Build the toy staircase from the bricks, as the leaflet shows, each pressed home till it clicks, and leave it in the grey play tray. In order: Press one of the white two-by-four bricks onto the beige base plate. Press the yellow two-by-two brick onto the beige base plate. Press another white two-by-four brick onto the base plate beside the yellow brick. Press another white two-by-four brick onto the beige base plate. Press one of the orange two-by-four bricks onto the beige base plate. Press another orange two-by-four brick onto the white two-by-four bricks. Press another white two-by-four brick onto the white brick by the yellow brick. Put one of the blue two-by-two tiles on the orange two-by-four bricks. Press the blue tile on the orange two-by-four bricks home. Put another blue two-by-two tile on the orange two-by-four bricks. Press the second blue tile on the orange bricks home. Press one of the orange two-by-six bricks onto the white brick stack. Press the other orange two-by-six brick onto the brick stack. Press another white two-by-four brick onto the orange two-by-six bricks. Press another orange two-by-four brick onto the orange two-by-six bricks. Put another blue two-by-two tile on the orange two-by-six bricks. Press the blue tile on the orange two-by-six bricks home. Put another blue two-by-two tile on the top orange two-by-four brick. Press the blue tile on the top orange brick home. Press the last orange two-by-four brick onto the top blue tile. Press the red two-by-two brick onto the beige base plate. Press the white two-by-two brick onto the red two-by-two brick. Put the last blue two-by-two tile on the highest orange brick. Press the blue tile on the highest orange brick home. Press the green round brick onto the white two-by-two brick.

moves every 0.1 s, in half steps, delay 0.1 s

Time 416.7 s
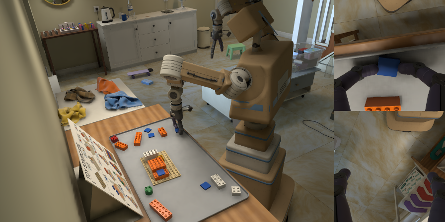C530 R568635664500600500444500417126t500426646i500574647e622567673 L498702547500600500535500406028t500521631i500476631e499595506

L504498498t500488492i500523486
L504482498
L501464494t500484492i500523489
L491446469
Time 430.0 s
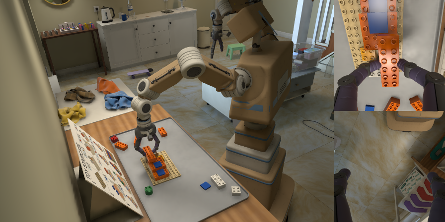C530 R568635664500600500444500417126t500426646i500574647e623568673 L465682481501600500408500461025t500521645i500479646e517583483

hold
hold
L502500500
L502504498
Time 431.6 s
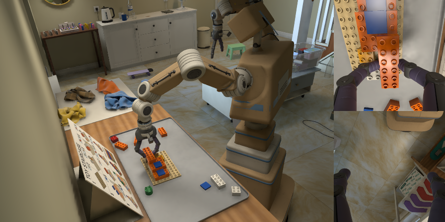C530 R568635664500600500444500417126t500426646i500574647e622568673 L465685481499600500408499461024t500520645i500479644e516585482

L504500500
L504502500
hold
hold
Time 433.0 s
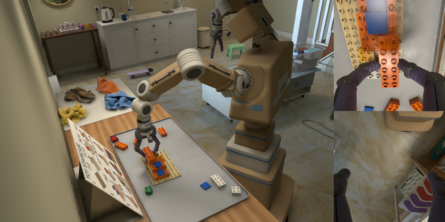C530 R568635664500600500444500417126t500426646i500574647e623568673 L465684481500600500408500461025t500521645i500479645e516584482

L504502500
L502508500
L502514500
L504520500
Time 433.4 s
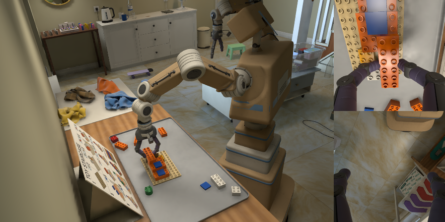C530 R568635664500600500444500417126t500426646i500574647e623568673 L465685481500600500408500461025t500520645i500479645e516585481

L504524500
L502522500
hold
L504508500
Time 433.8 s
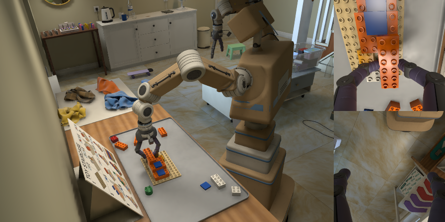C530 R569635664500600500444500417126t500426646i500574647e622568673 L465686481499600500408499461024t500520645i500479645e515586481

L504498500
L504498500
hold
hold
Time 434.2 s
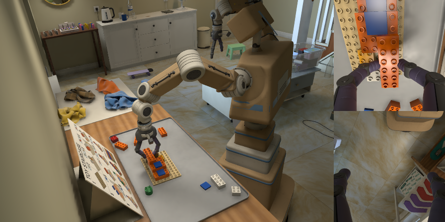C530 R568635664500600500444500417126t500426646i500574647e622568673 L465686481500600500408500461025t500520645i500479645e516585481

hold
L502498500t500480492i500530487
L502496500t500493498i500511497
Lt500501500i500499500
L502492502t500503500i500497500
L502480502t500505500i500496500
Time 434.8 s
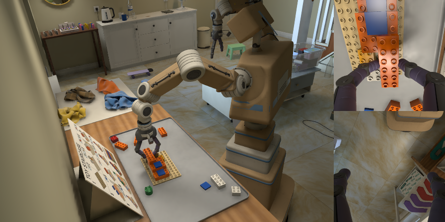C530 R568635664500600500444500417126t500426646i500574647e622568673 L465685481500600500408500461028t500522645i500477646e516585481

L501466508500494500500t500518500i500483500
L491458533500480500500t500529500i500471500
L481460558500464500500t500536501i500463501
L474480574500452500500t500530501i500466501
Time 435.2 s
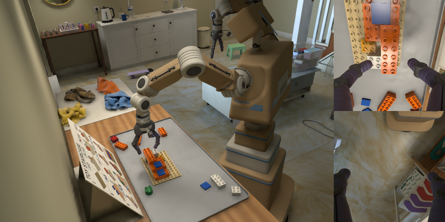C530 R568635664500600500444500417126t500426646i500574647e623568673 L463679486500600500412500452071t500545646i500457647e517582483

L469498585500444500500t500519500i500478500
L467510585500442500500t500509499
L469516585500444500500t500504499
L469522587502444500500
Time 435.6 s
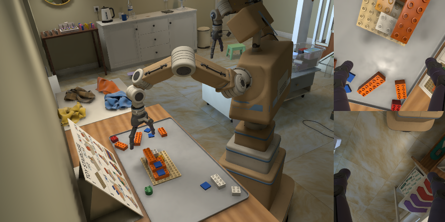C530 R568635664500600500444500417126t500426646i500574647e623568673 L456679503500600499439500421124t500570646i500429647e510584492

L469524585502444502500
L470522579500446502500
L472520575500450502500
L479520564502458502500
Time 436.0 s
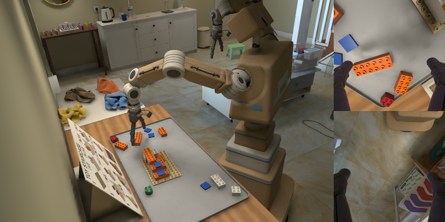C530 R568635664500600500444500417126t500426646i500574647e623568673 L449685521501600499476499403126t500572646i500429647e501591504

L484518549502466502500
L491516533502478502500
L496512518502490502500
L499506508500496502500
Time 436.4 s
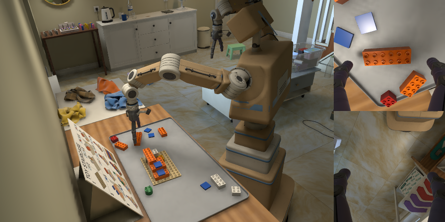C530 R568635664500600500444500417126t500426646i500574647e623567673 L446689531500600500497500400126t500572646i500429647e497597512

L502500502500498500500
hold
hold
L504510500t500494501i500505500
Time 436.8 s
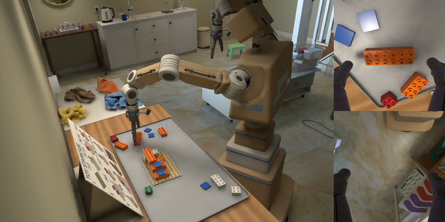C530 R568635664500600500444500417126t500426646i500574647e623567673 L445690531500600500499500400126t500572646i500429647e497598513

L506524498t500487501i500511500
L506524498t500488500i500511500
L504516500t500491499i500510499
Lt500495499i500510499
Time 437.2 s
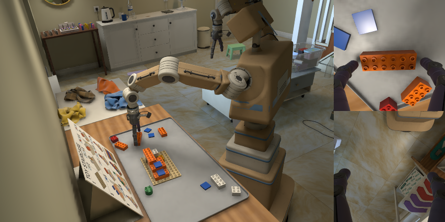C530 R568635664500600500444500417126t500426646i500574647e623568673 L446695531500600500499500400103t500559646i500440647e496600512

Lt500496500i500511500
Lt500495500i500505500
Lt500501501i500507501
Lt500488502i500525499
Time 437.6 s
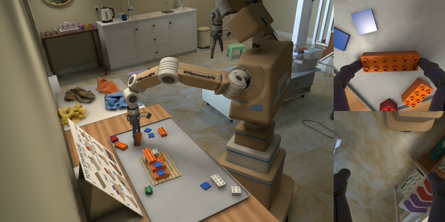C530 R568635664500600500444500417126t500426646i500574647e623567673 L446696531500600500499500400092t500556646i500447646e496601512

L504494500t500476500i500541494
L504482498t500470499i500544492
L505464494t500466497i500546489
L518442474500494500500t500464496
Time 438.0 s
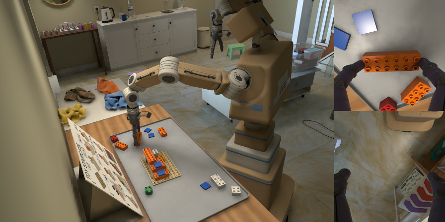C530 R568635664500600500444500417126t500426646i500574647e623568673 L446693531500600500499500400089t500557647i500451647e496600512

L534428449500486500500
L546432426500480500500t500466496
L555444409500476500500
L560458403498474498500
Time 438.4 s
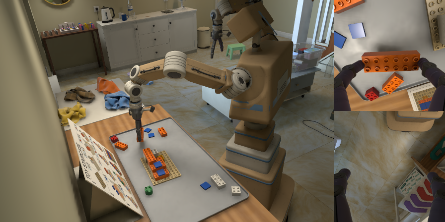C530 R568635664500600500444500417126t500426646i500574647e623567673 L453680518499600501510501400089t500556646i500451647e502591501

L564468398498474498500t500468498i500545490
L562480401498474498500
L558490405498476498500t500469498i500543491e550506430
L552498419498480498500e544500450
